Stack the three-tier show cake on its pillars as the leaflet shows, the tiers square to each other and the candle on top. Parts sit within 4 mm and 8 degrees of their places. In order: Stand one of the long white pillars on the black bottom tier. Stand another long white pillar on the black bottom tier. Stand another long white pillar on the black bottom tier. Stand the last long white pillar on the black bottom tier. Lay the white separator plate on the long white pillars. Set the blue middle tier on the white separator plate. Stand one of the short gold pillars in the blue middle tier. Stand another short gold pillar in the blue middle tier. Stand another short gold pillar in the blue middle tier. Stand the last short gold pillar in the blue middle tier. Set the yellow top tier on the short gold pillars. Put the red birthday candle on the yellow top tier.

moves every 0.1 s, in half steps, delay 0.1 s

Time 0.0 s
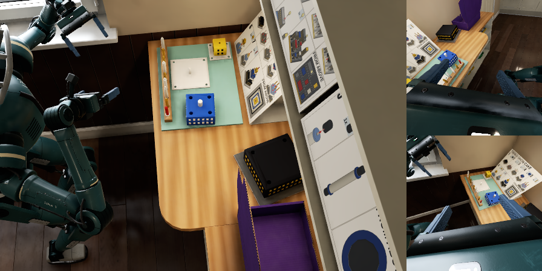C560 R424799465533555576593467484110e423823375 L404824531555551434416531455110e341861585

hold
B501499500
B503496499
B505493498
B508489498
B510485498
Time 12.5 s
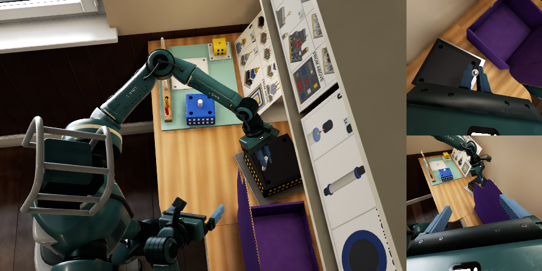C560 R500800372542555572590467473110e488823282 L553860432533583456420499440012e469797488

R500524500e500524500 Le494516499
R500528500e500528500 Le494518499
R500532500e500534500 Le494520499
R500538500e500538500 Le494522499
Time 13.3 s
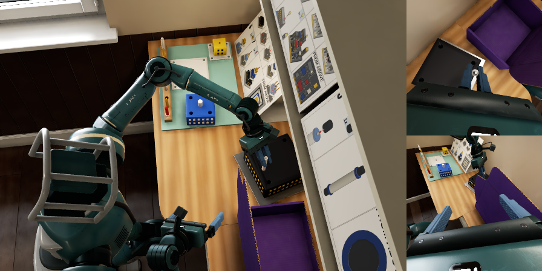C560 R500814372542555572590467473110e488837282 L553860432533583456420500440012e467805488

R500538500e501538502 Le496526495
R500532500e501532502 L500500500e496524495
R500526500e501526502 Le498520497
R500520500e500520500 Le498514497
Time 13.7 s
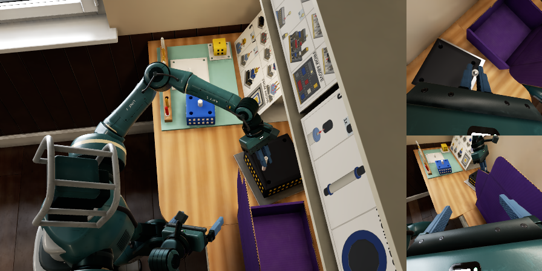C560 R500822372542555572590467473110e488845282 L553860432533583456420499440012e466810487

R500514500e500514500 L500500500
R500508500
hold
hold
hold
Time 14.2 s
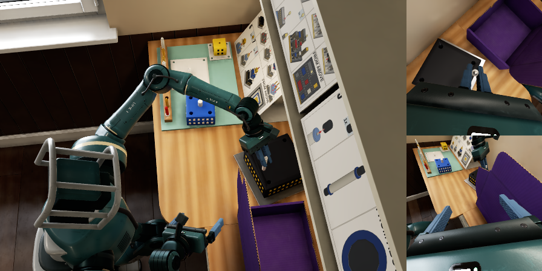C560 R500824372542555572590467473110e488848282 L553860433533583456420500440012e465812487

L506504488
L513508477
L520518464
L524528462
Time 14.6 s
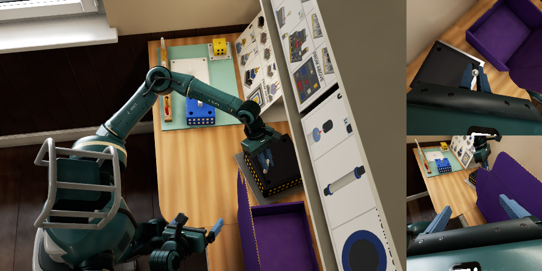C560 R500824372542555572590467473110e488848282 L554862429533584456420499440012e467812485

L516534472
L507536490
L502532499
L500526500
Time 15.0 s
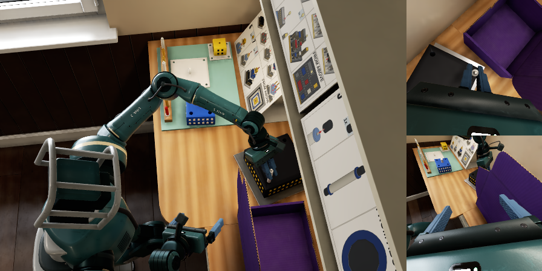C560 R500824372542555572590467473110e488848282 L557869424533583456420499440012e471814481

L500528500
L498536501501500502500
L498542501
L500540500
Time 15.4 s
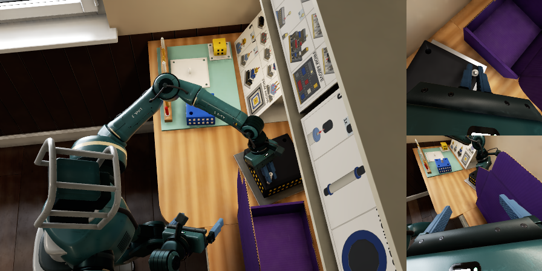C560 R500824372542555572590467473110e488848282 L557875425533584456420499440012e472816481

L500532500
L499522498
hold
L498510501
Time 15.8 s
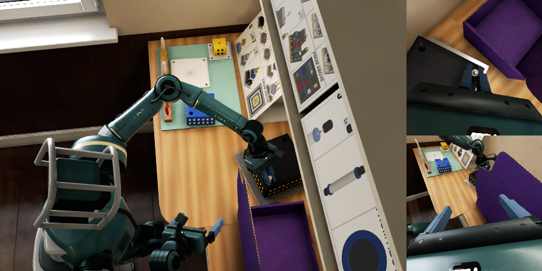C560 R500824372542555572590467473110e488848282 L557880424533583456420500440012e473819481

hold
hold
L500500500500500500500
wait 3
L500500500500500500516
hold
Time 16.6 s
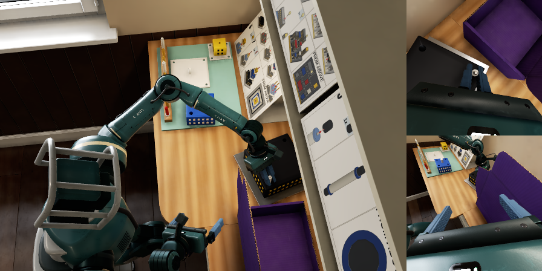C560 R500824372542555572590467473110e488848282 L557880425533583456420500440012e473819482

hold
hold
L500496503
L496488505501500502500
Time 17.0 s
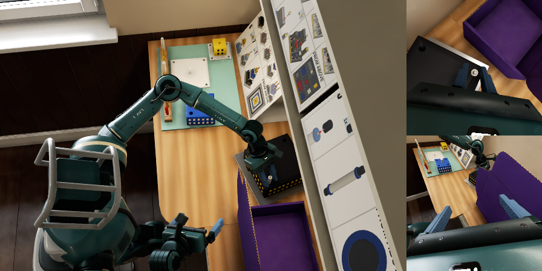C560 R500824372542555572590467473110e488848282 L557880424533583456420500440028e473819482

L492468509501498502500
L487438515500492500500
L478422527500484500500
L461426545500476500500
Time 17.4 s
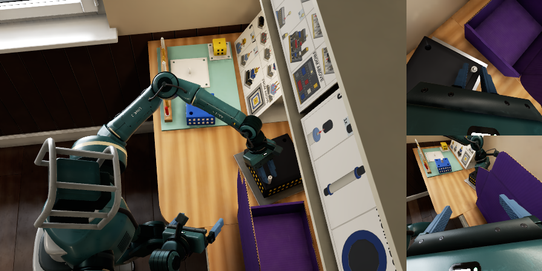C560 R500824372542555572590467473110e488848282 L556873427534584457422500438028e470815483

L448446563499472498500
L436472574499472498500
L430496579500472500500e413492557
L428510581500470500500e412504556
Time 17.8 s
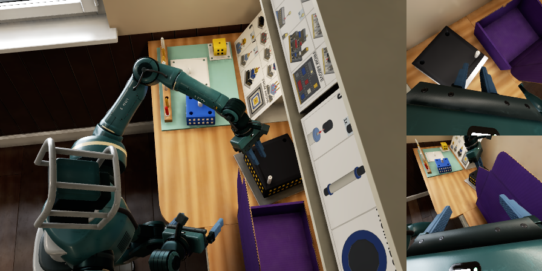C560 R500824372542555572590467473110e488848282 L545862439542583464435500424028e455806491

L427514582500470500500e409512552
L427514582500472500500e409524550
L427514582501472502500e408536548
L425516583501468502500
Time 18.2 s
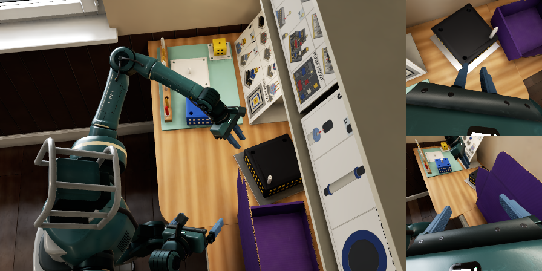C560 R500824372542555572590467473110e488848282 L530863456550582473453500412028e435809503

L432516575500470500500
L446512562500474500500
L459510549501480502500
L461508545502480503500e474620525
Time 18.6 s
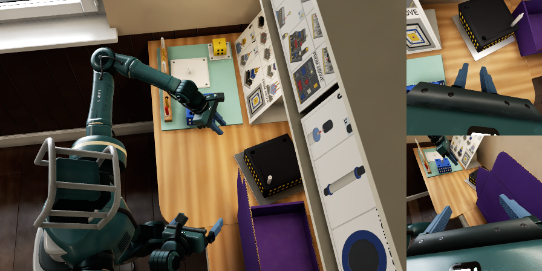C560 R500824372542555572590467473110e488848282 L516866472555582484472500404028e417823512

L462510542501480502500e502670516
L461510545501480502500e516680498
L459510549501478502500e508644484
L453512554501476502500e490596480
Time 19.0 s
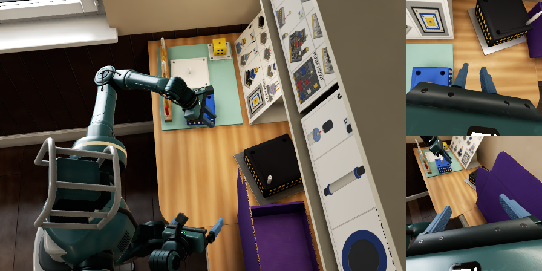C560 R500824372542555572590467473110e488848282 L508867480557582492485500401028e416855515

L443512564501472502500e474582477
L431514578501466502500e464576472
L423516587501462502500e445556474
L419518588501462502500e429534477
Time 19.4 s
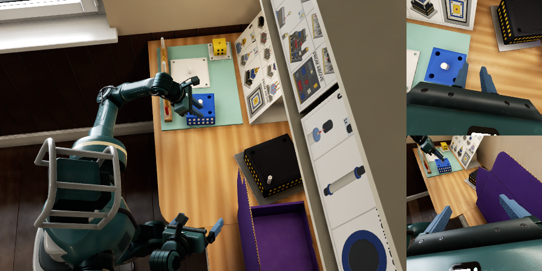C560 R500824372542555572590467473110e488848282 L496869493558581503505500400028e412876509

L419516588501462502500e423518479
L419514588501460502500e420508478
L419514588501460502500e419500477
L419512588501462502500e423498476
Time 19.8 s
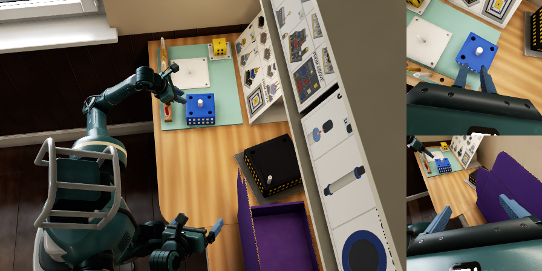C560 R500824372542555572590467473110e488848282 L480872511556581519533499405028e397882504

L421512584501464502500e442506474
L426512577500466500500e448502475
L442510560500472500500e457496480
L462506539501482502500
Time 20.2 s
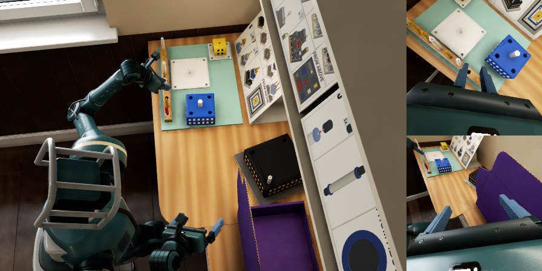C560 R500824372542555572590467473110e488848282 L464875528549581532556499417028e383882498

L482502519501490502500
hold
L498500501
hold
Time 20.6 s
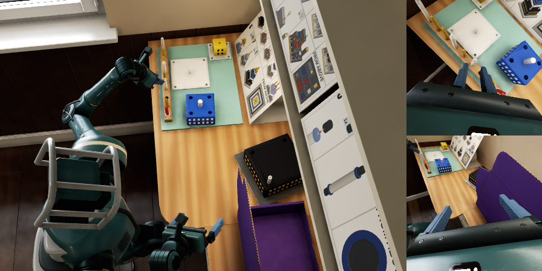C560 R500824372542555572590467473110e488848282 L459876534545581537564500423028e380882497

hold
R500498500
R500494500
R500490500e500490500 L500502500e495496494
R500486500e499484498 Le491492489
R500482500e499480498 Le490488487
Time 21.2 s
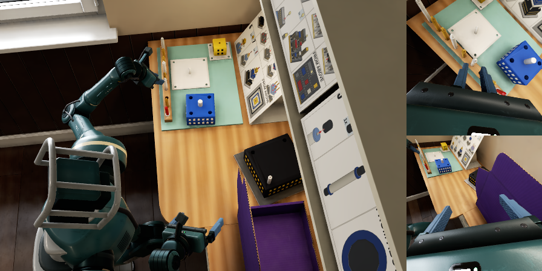C560 R500823372542556572590467473110e488847283 L459876534545581537564500423028e380881496

R500478500e500478500 Le490488487
R500474500e500474500 Le489486486
R500470500e500470500 Le488482484
R500466500e500466500 L500502500e488480481
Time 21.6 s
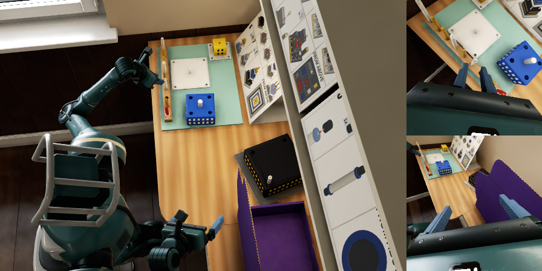C560 R500818372542555572590467473110e488842282 L459876534545581537563500423028e378878494

R500462500e500462500 Le487478480
R500460500e500460500 Le486476478
R500460500e500458500 Le486472478
R500458500e500458500 Le487472477
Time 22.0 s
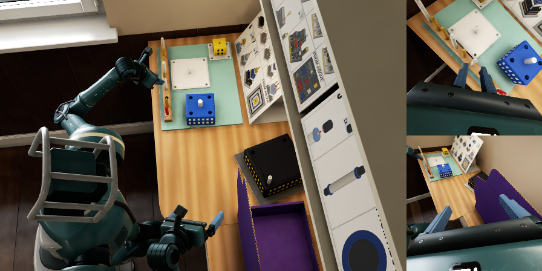C560 R500810372542555572590467473110e488834282 L459876534546581537563500423028e376873490

R500456500e500456500 Le489472479
R500454500e500456500 Le489472479
R500454500e500456500 Le490470480
R500454500e500456500 Le491470479
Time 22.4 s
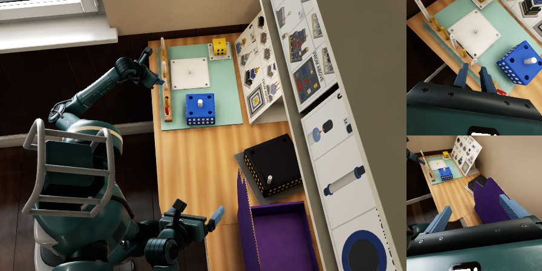C560 R500801372542555572590467473110e488825283 L459876534546581537564500423028e373867485

R500456500e500456500 Le491470479
R500458500e500456500 Le493468480
R500460500e499458498 L499500498e493468480
R500462500e499460498 Le494468482
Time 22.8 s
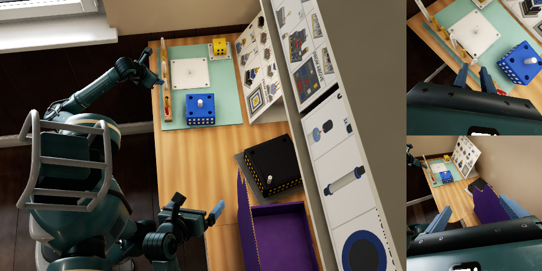C560 R500791372542556572590467473110e489815283 L459876534546581537564499423028e372860481

R500464500e499464498 Le495472484
R500466500e500466500 Le497476487
R500470500e500470500 Le499478488
R500472500e500472500 Le499480488
